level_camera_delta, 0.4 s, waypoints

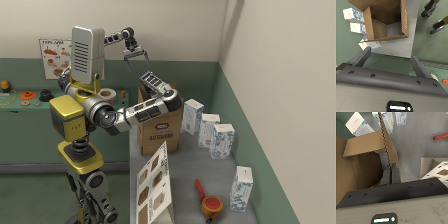R 27 1016 1567, 41 89 20, 29 8 -95, 3. L -111 898 1770, 35 92 -20, -93 37 8, 110. Base. Camera 1400, 4 56 83, 100 -7 0

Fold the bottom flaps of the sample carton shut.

R464501517499554500497 L542497465506506499500 B500500500
